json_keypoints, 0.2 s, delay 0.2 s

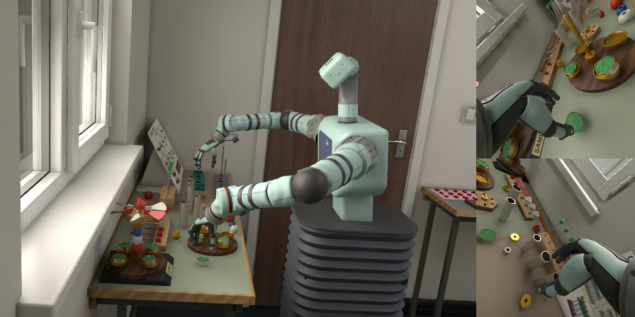R 501 -384 163, 0 -1 -100, 91 43 -1, 51, tips 13 8 105, 20 71 106, 6 71 105. L 500 210 65, 0 0 -100, -72 69 0, 51, tips 13 -8 105, 20 -71 105, 5 -71 106. Base. Camera 532 1634 689, -8 -97 -23, -99 6 9
{"right": {"points": [501.6, -383.2, 282.6, 468.9, -398.9, 162.8, 533.3, -368.7, 162.3], "thumb": [12.6, 7.6, 104.8], "index": [20.1, 71.2, 105.6], "middle": [5.7, 71.4, 105.4]}, "left": {"points": [500.6, 210.6, 185.1, 474.9, 234.7, 65.0, 526.1, 185.5, 65.2], "thumb": [12.6, -7.6, 104.6], "index": [20.1, -71.2, 105.5], "middle": [5.4, -70.9, 105.8]}, "base": [0.0, 0.0, 0.000]}

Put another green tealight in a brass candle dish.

{"right": {"points": [501.8, -383.3, 282.6, 469.1, -399.3, 162.8, 533.6, -368.8, 162.4], "thumb": [12.8, 7.8, 104.8], "index": [20.2, 71.2, 105.8], "middle": [5.7, 71.2, 105.4]}, "left": {"points": [498.2, 218.4, 170.2, 472.4, 242.4, 50.1, 523.5, 193.3, 50.2], "index": [20.1, -71.1, 105.5], "middle": [5.4, -71.1, 105.8]}, "base": [0.0, -0.1, 0.000]}
